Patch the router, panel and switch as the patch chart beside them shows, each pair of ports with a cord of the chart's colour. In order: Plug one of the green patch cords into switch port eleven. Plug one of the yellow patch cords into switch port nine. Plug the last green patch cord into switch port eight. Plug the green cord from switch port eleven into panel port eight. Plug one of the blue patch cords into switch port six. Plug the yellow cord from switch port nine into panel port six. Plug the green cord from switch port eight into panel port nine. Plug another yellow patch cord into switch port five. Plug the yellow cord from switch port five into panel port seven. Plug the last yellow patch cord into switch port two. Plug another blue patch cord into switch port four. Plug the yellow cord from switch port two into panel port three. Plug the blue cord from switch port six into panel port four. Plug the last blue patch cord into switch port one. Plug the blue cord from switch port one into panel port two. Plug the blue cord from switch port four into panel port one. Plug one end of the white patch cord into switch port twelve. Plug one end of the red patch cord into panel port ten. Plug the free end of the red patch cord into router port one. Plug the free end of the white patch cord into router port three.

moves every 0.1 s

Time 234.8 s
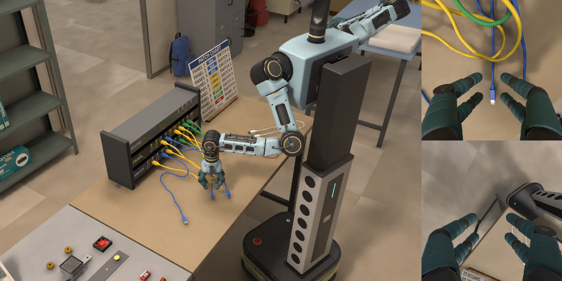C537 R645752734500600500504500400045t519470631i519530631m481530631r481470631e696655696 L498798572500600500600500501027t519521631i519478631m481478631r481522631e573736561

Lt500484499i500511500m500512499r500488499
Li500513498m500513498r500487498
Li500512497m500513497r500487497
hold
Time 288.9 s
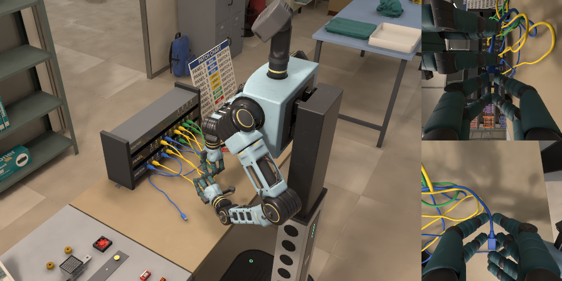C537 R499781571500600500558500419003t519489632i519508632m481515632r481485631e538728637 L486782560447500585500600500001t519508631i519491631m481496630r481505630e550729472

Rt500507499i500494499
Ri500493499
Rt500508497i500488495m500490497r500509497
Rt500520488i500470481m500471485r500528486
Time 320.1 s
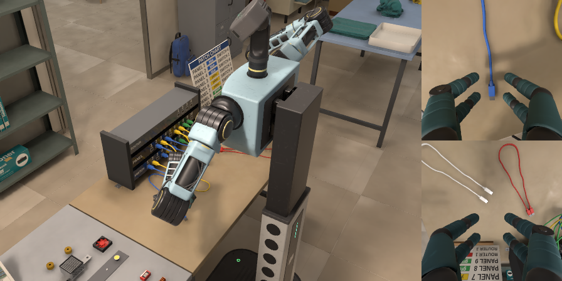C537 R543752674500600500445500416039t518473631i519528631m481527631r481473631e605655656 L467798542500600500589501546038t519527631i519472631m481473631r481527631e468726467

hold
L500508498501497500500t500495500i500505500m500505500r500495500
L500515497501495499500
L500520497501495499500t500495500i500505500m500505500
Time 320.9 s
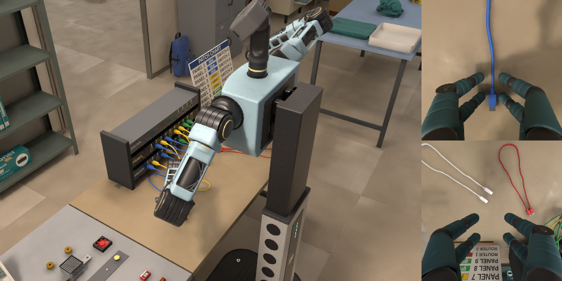C537 R543752674500600500445500416039t518473631i519528631m481527631r481473631e605655656 L467805541501600500586499551020t519517631i519481631m481482631r481519631e469727468

Lt500495500i500505500m500505500r500496500
Lt500495500i500505500m500505500r500496500
Lt500495500i500505500m500505500r500496500
Lt500495500i500505500m500505500r500496500
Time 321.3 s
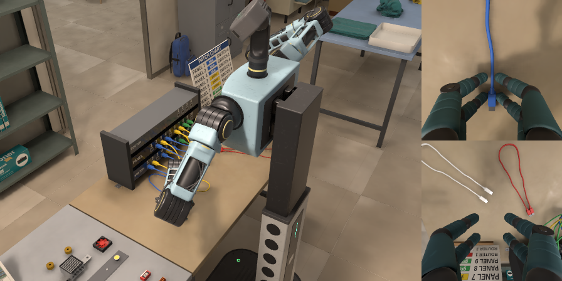C537 R543752674500600500445500416039t518473631i519528631m481527631r481473631e605655656 L467805541501600500586499551008t519511631i519487631m481486631r481515631e469727467

Lt500495500i500505500m500505500r500498500
Lt500495500i500505500m500501500r500501500
Lt500495500i500505500m500500499
Lt500495500i500505500
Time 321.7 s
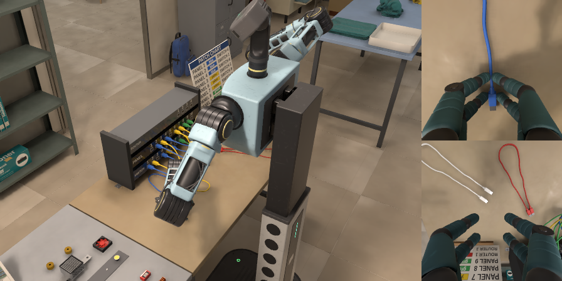C537 R543752674500600500445500416039t518473631i519528631m481527631r481473631e605655656 L467805541501600500586499551000t519507632i519490632m481487632r481516631e469727468

Lt500494500i500506500
Lt500493499i500507499r500499500
Lt500491496i500513494m500511496r500489496
Lt500479487i500531481m500529485r500470485
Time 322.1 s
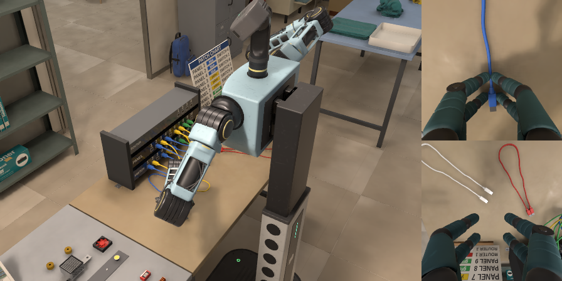C537 R543752674500600500445500416039t518473631i519528631m481527631r481473631e605655656 L467805541500600501586499551000t519506633i519490633m481487631r481515631e469727467

Lt500469477i500544464m500542470r500458470
Lt500467475i500546459m500543465r500456466
hold
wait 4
L500498500
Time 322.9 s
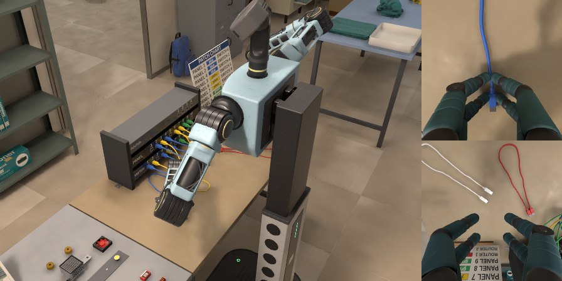C537 R543752674500600500445500416039t518473631i519528631m481527631r481473631e605655656 L467805541500600501586499551000t519505632i519491632m481490630r481513631e469727467

L499486501
L498473502500496500500e498497497
L495464505500480500500
L494462507500462500500
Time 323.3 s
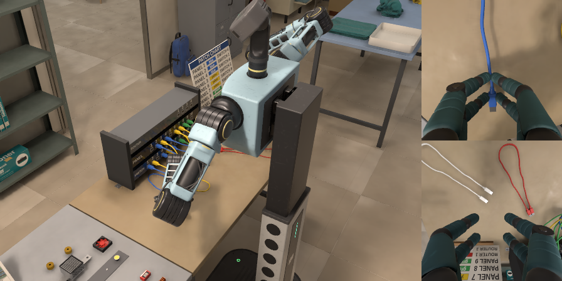C537 R543752674500600500445500416039t518473631i519528631m481527631r481473631e605656655 L466798542500600501583499556000t518505632i519491632m481490630r481513631e469727467

L492465508500448500500
L493470509499440500500
L493474510499437500500
L493477513500437500500e502512515
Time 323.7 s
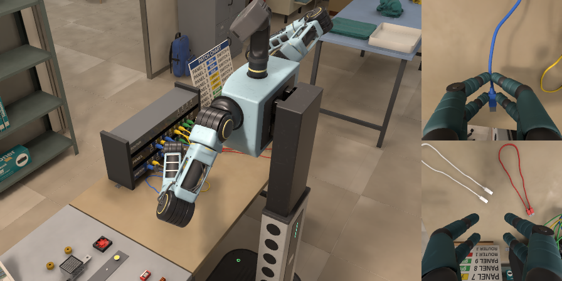C537 R543752674500600500445500416039t518473631i519528631m481527631r481473631e605656655 L464787545500600500530500595000t518505632i519491632m481490630r481513631e472730469

L494479516500437500500e487504516
L494481518500437500500e475497518
L493483520500437500500e474497521
L493485521500437500500e473496522
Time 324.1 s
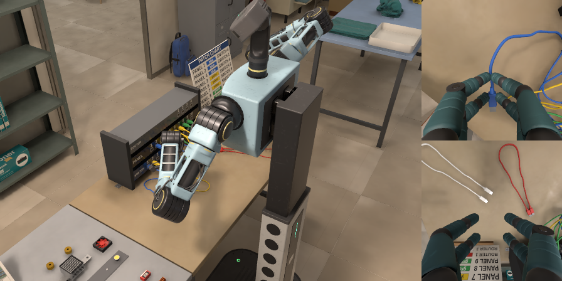C537 R543752674500600500445500416039t518473631i519528631m481527631r481473631e605655655 L461780551500600501457500590000t518505632i519491632m481490630r481513631e466731475

L494487522500437500500e476497524
L495488523500437499500e476495525
L496489524500437499500e479496526
L495490524500437500500e481496526
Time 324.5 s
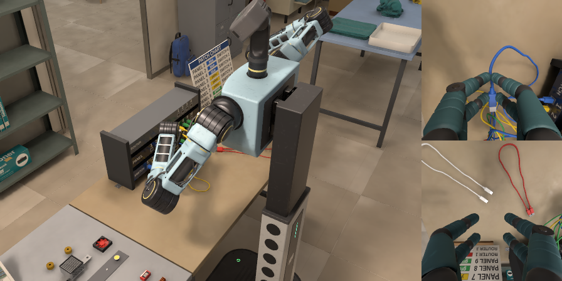C537 R543752674500600500445500416039t518473631i519528631m481527631r481473631e605655655 L459776560500600500407500536000t518505632i519491632m481490630r481513631e458730483

L495490524500437500500e484496526
L495490524500437500500e485495526
L495490525501437500500e485494526
L495490528501439500500e490499530
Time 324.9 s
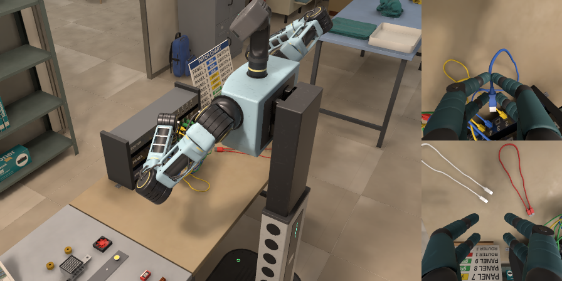C537 R543752674500600500445500416039t518473631i519528631m481527631r481473631e605655655 L457773569500600500407500462000t518505632i519491632m481490630r481513631e452728493

L493489536501449500500e495504539
L489489546501461500500
L483495554501477500500
L478504555
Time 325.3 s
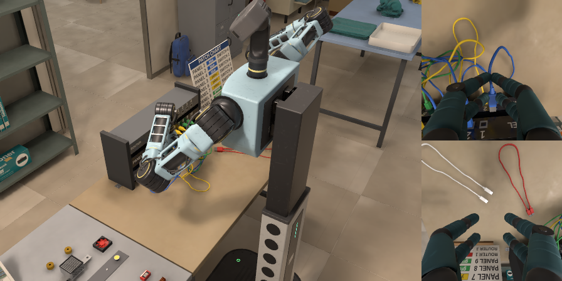C537 R543752674500600500445500416039t518473631i519528631m481527631r481473631e605655655 L455770581500600500436500423000t518505632i519491632m481490630r481513631e451729508

L477514543
L480517527
L487513511
L494507502501501501500
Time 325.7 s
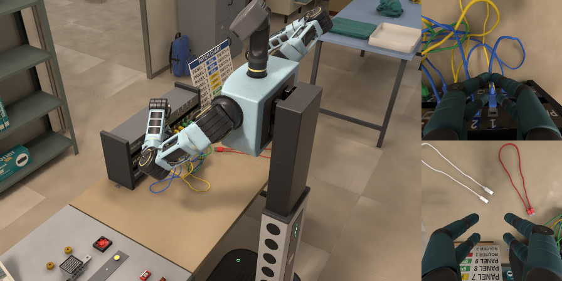C537 R543752674500600500445500416039t518473631i519528631m481527631r481473631e605655655 L447774596501600500440500420000t518505632i519491632m481490630r481513631e451728519

L499502499
hold
hold
L500500499
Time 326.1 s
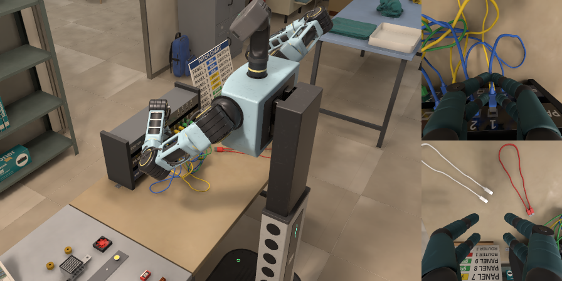C537 R543752674500600500445500416039t518473631i519528631m481527631r481473631e605655655 L446775596500600500440500420000t518505632i519491632m481490630r481513631e451728520

hold
hold
hold
L500499500498499497500
L499499502496497494500
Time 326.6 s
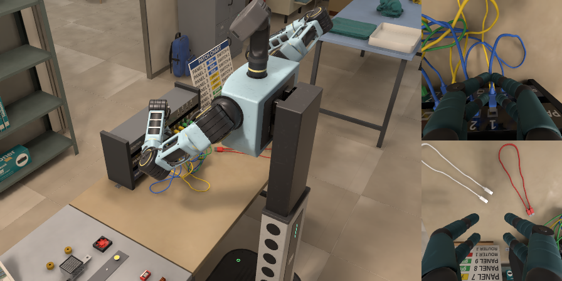C537 R543752674500600500445500416039t518473631i519528631m481527631r481473631e605655655 L446775596501600500440500420000t518505632i519491632m481490630r481513631e451728520

L498498503
L497499502
L496499502499500499500
L496499501
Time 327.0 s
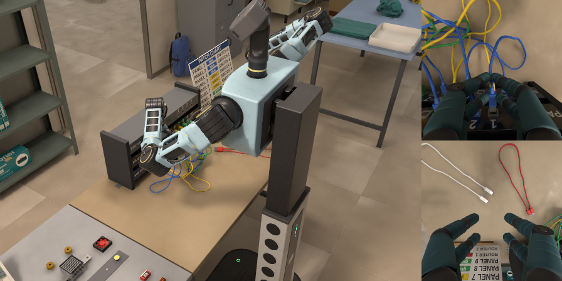C537 R543752674500600500445500416039t518473631i519528631m481527631r481473631e605655655 L445775597506600496442500419000t518505632i519491632m481490630r481513631e451727523

L495499502500500500500
L495499502501500501500
L495500502503500503500
L495500502504500505500
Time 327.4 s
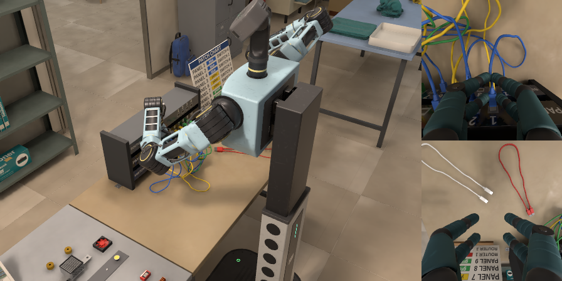C537 R543752674500600500445500416039t518473631i519528631m481527631r481473631e605655655 L444775598505600497442500419000t518505632i519491632m481490630r481513631e451727524

L495500502504500505500
L494499502503500504500
L496499502
hold
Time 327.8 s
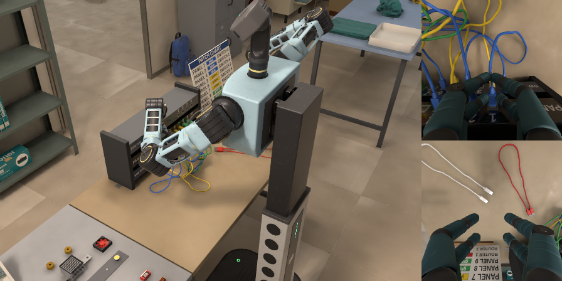C537 R543752674500600500445500416039t518473631i519528631m481527631r481473631e605656655 L443775599501600500441500419000t518505632i519491632m481490630r481513631e451727523

hold
L495499502
L494500503
L493500504
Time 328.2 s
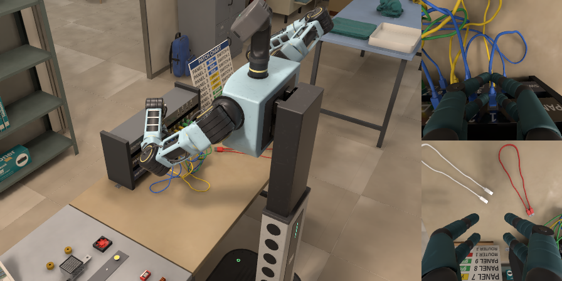C537 R543752673499600500445500416039t518473631i519528631m481527631r481473631e605656655 L443775599501600500442500419000t518505632i519491632m481490630r481513631e451727523

L492499504
L491499504
L492500503
L496500501
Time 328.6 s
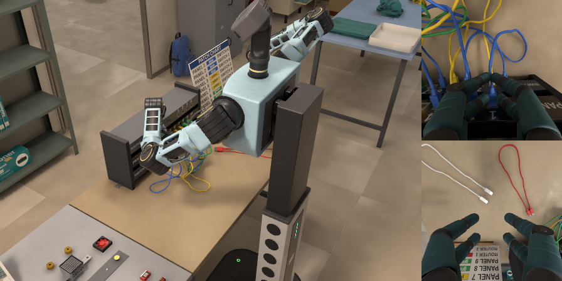C537 R543752674500600500445500416039t518473631i519528631m481527631r481473631e605656655 L442775599501600500442500419000t518505632i519491632m481490630r481513631e450726524

L499500499
L499500499
hold
hold
hold
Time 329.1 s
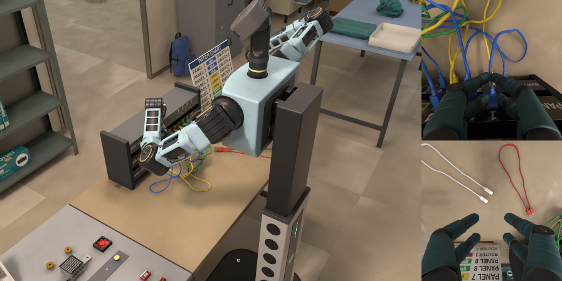C537 R543752674500600500445500416039t518473631i519528631m481527631r481473631e605656655 L442775599500600500442500419000t518505632i519491632m481490630r481513631e450727523

R504511499500496500500 L500499499t501471479i500542466m500538471r500461471
R508525499500490500500 L500497497t501490491i500522485m500520488r500478488
R514544499500476500500 L503488491t501513498i500493497m500494499r500504499
R519556499500463500500 L506477480t500521499i500481499m500484500r500514500
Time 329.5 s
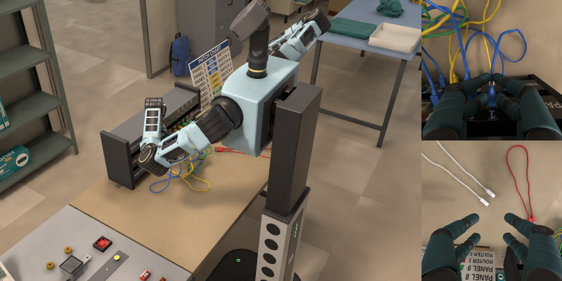C537 R546762674500600499460499408039t518473631i519528631m481527631r481473631e604658657 L442774598500600500442501419003t519510630i519491630m481486630r481513630e450727522

R523564498501453500500 L514471459t500522500i500478500m500483500r500517500
R525566497501450500500 L519474440t500514501i500483501r500514501
R525566497501451500500 L518480426t500505501i500493501m500494501r500506501
R525563498501455500500 L512484420t500500501
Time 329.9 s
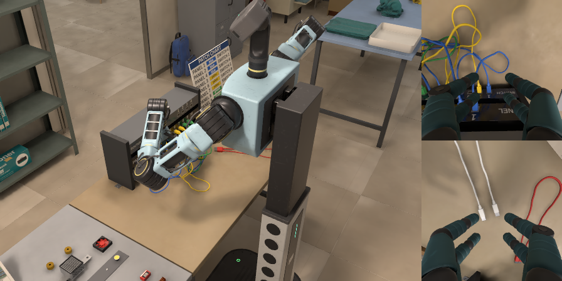C537 R554785674500600499517499401039t518473631i519528631m481527631r481473631e600668664 L448765579499600502442501419040t518528631i519472631m481472631r481528631e449727506

R524552499501469500500 L503487419t500499500i500501500
R521538499501483500500 L495488418498500499500i500501500m500501500r500499500
R514520499 L488488418
R507508499 L484488418
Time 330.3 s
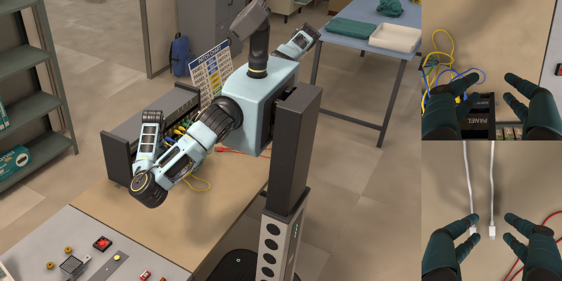C537 R560798674500600499538499407039t518473631i519528631m481527631r481473631e598676666 L446761551500600501442501419038t518527631i519473631m481473631r481527631e451719478

L482488418
L482488419
L483487420
L483486422e530357479
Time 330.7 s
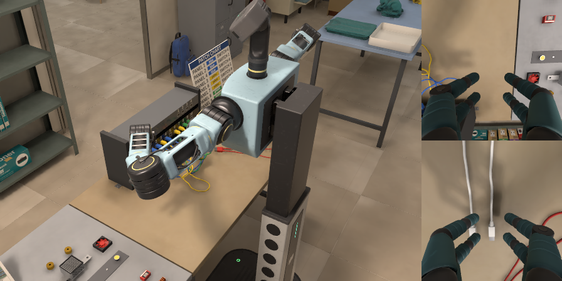C537 R560798674500600500538500407039t518473631i519528631m481527631r481473631e598677666 L440758527500600501442501419038t518527631i519473631m481473631r481527631e457685454

L482485423e538379497
L482485425
L484488435
L488491449
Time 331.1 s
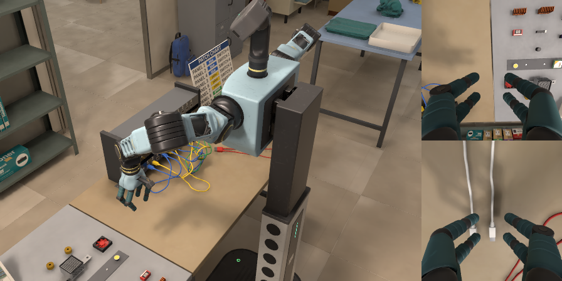C537 R561798674500600500537500407039t518473631i519528631m481527631r481473631e598677667 L434753502500600501441501419038t518527631i519473631m481473631r481527631e470650453

L493495469
hold
hold
hold
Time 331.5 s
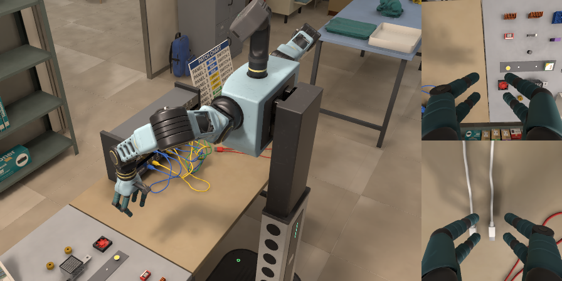C537 R560798674500600500538500407039t518473631i519528631m481527631r481473631e598677667 L432752494500600500442500419038t518527631i519473631m481473631r481527631e474647453

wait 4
L501500500
hold
hold
hold
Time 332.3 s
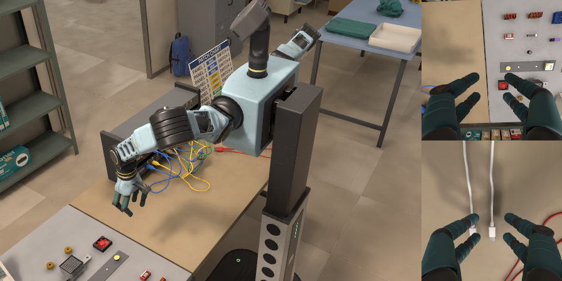C537 R560798674500600500538500407039t518473631i519528631m481527631r481473631e598677666 L432752494500600500441500419038t518527631i519473631m481473631r481527631e474647453

R499507499t500504500i500495500m500495500r500505500 L501500499
R498515498500499500500
R499519498t500504500i500495500m500495500
R500518499t500504500i500495500m500495500r500505500
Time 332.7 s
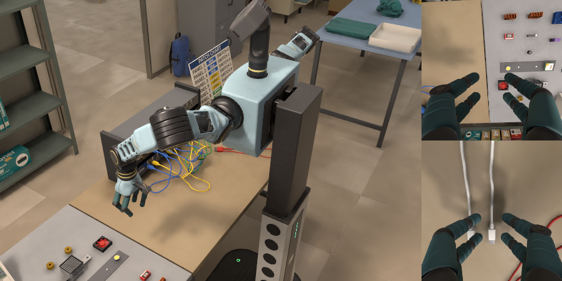C537 R560802674500600500538500408031t518477631i519523631m481523631r481477631e597681667 L433752494500600500442500419038t518527631i519473631m481473631r481527631e474647453

R501512500t500504500i500495500m500495500r500505500
R501507500t500504500i500495500m500495500
Rt500504500i500495500m500495500r500505500
Rt500504500i500495500m500495500r500504500
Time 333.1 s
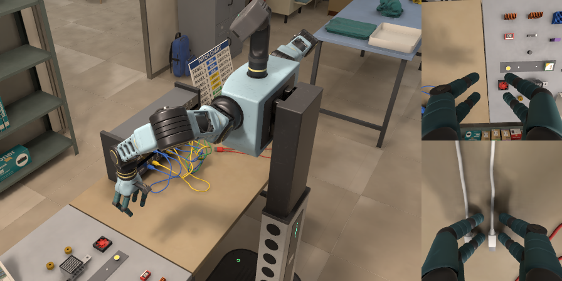C537 R560805674500600500538500408022t518481631i519519631m481518631r481481631e596684667 L433752494500600500442500419038t518527631i519473631m481473631r481527631e474647453

R500500499t500504500i500495500m500495500r500504500
Rt500504500i500495500m500495500r500504500
Rt500504500i500495500m500495500r500504500
Rt500504500i500495500m500498500r500505500
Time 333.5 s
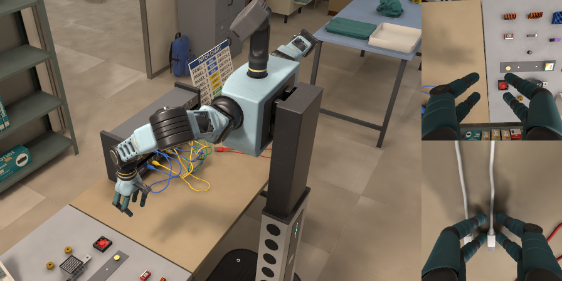C537 R560805674500600500538500408011t518486631i519513631m481513631r481485631e596684667 L433752494500600500442500419038t518527631i519473631m481473631r481527631e474647453

Rt500504500i500495500m500501500r500499500
Rt500504501i500495500m500500499r500499500
Rt500504501i500495500
Rt500505500i500495500
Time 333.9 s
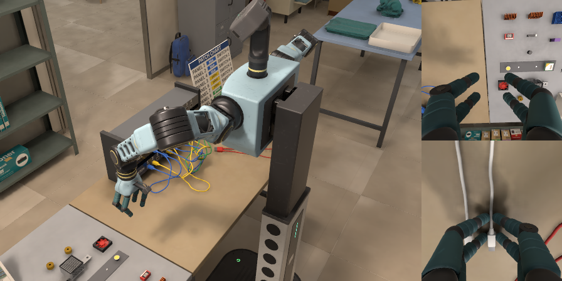C537 R560805674500600500538500408002t518490632i519509632m481514631r481485631e596684667 L433752494500600500442500419038t518527631i519473631m481473631r481527631e474647453

Rt500506500i500494500
Rt500507499i500493499
Rt500509496i500487494m500490497r500511496
Rt500522487i500469480m500472485r500530484
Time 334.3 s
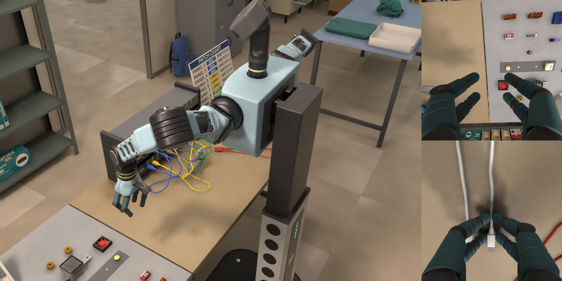C537 R560805674500600500538500408001t518491633i519508633m481513631r481485631e596683667 L432752494500600500442500419038t518527631i519473631m481473631r481527631e474647453

Rt500532478i500457464m500459471r500543470
Rt500534475i500454458m500458466r500544465
Rr500543466
Ri500455459
R500499500
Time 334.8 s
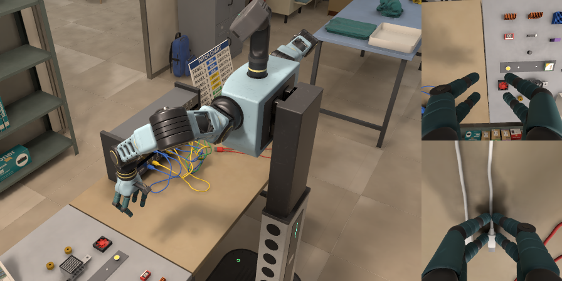C537 R560805673500600500538500408000t518492632i519507632m481511630r481488630e596683667 L433752494500600500442500419038t518527631i519473631m481473631r481527631e474647453

R496490499
R489478497500501501500
R473467492500507500500t500533476
R457462488500515500500
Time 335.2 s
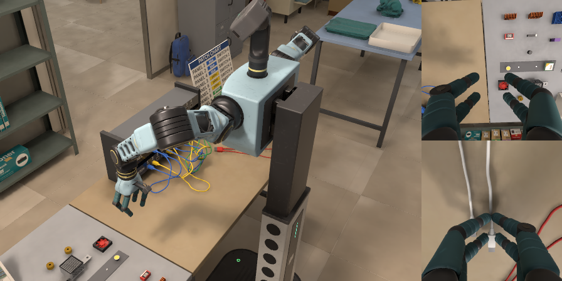C537 R554798672500600500534500406000t518492632i519507632m481511630r481488630e597680667 L433752494500600500442500419038t518527631i519473631m481473631r481527631e474647453

R445463484500525500500
R439465482500531500500
R436467481500535500500
R435468481500536501500
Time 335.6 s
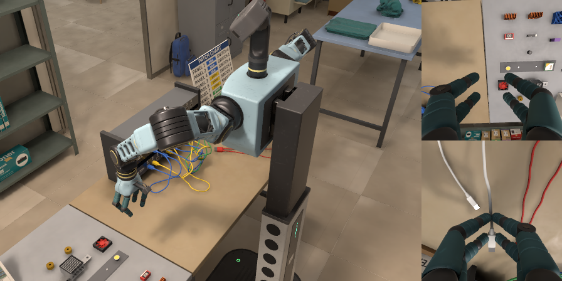C537 R533785666500600500498500400000t518492632i519507632m481511630r481488630e595683668 L432752494500600500442500419038t518527631i519473631m481473631r481527631e474647453

R435469482500537501500
R435472483500536501500
R436486488500533500500
R437503496500527500500e452549502
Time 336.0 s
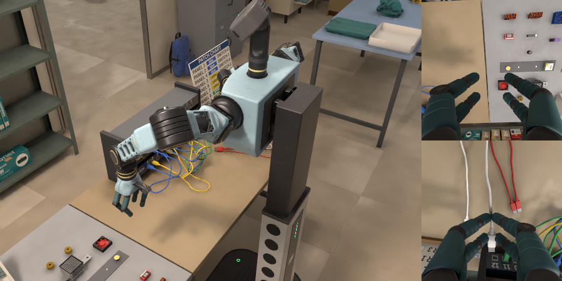C537 R511778661500600500458500409000t518492632i519507632m481511630r481488630e585698670 L432752494500600500442500419038t518527631i519473631m481473631r481527631e474647453

R442524505500517500500e449546497
R449536511
R462538512
R475532510
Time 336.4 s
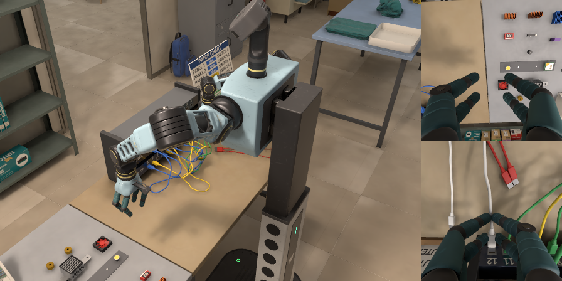C537 R493789664501600499448500415000t518492632i519507632m481511630r481488630e568712669 L432752494500600500442500419038t518527631i519473631m481473631r481527631e474647453

R488520506
hold
R501503501501500501500
hold
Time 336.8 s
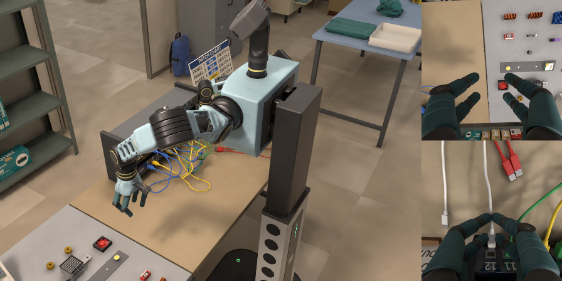C537 R491792665500600500448500415000t518492632i519507632m481511630r481488630e564715667 L432752494500600500442500419038t518527631i519473631m481473631r481527631e474647453

hold
hold
R499500502498500498500
R496499504497500495500
R495499504497500495500
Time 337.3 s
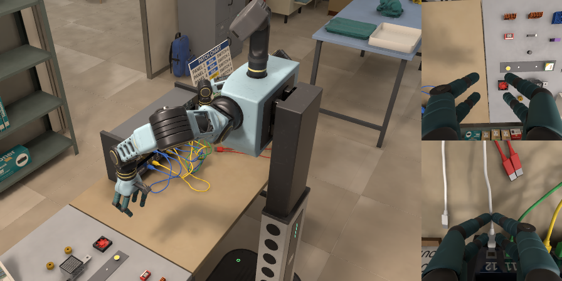C537 R491793666502600499448500415000t518492632i519507632m481511630r481488630e563716667 L432752494500600500442500419038t518527631i519473631m481473631r481527631e474647453

R496499503
R497499503
R496499503
R495499503
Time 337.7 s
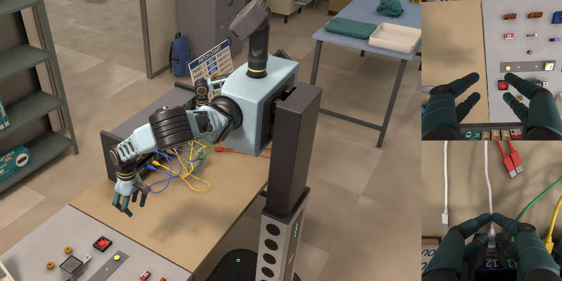C537 R489792667505600497448500415000t518492632i519507632m481511630r481488630e560716667 L432752494500600500442500419038t518527631i519473631m481473631r481527631e474647453

R495499503500500501500
R495500504502500503500
R495500504503500505500
R496500503503500505500
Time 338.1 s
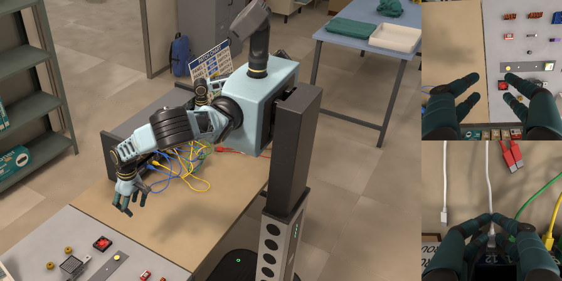C537 R487793668503600498448500415000t518492632i519507632m481511630r481488630e559716666 L433752494500600500441500419038t518527631i519473631m481473631r481527631e474647453

R496499503
R496499503
hold
hold
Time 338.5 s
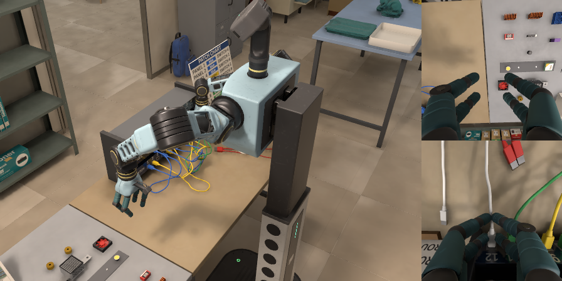C537 R487793668501600500448500415000t518492632i519507632m481511630r481488630e560716666 L433752494500600500441500419038t518527631i519473631m481473631r481527631e474647453

hold
hold
R497500503
R496500504
R494500505
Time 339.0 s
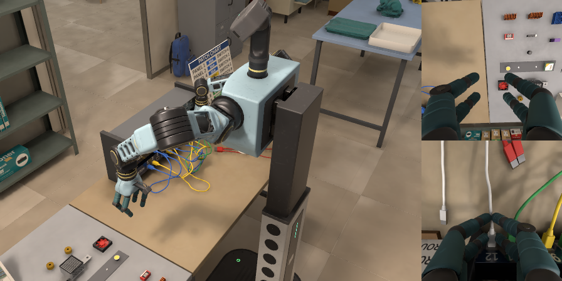C537 R486793668501600500448500415000t518492632i519507632m481511630r481488630e559717666 L433752494500600500442500419038t518527631i519473631m481473631r481527631e474647453

R494499505
R494500505
hold
R496500504
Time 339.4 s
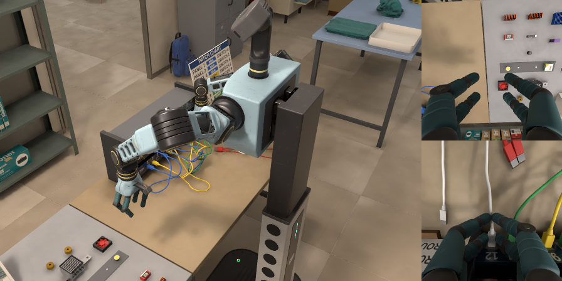C537 R486793669501600500448500415000t518492632i519507632m481511630r481488630e558717666 L433752493500600500441500419038t518527631i519473631m481473631r481527631e474647453

R498500502
R499500502
hold
hold
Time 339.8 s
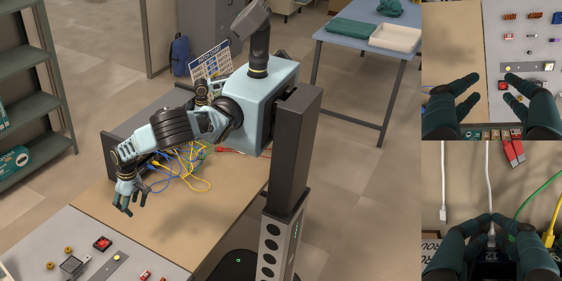C537 R486793668501600500448500415000t518492632i519507632m481511630r481488630e559717666 L433752494500600500442500419038t518527631i519473631m481473631r481527631e474647453

hold
R499500501t500533477i500455460m500458467r500542467
R501498499t500524484i500465473m500467478r500533478
R505489496t500505495i500490492m500489494r500512494
R510477491t500490499i500510498m500506500r500494500
R521463482t500488500i500514500m500509501r500491501
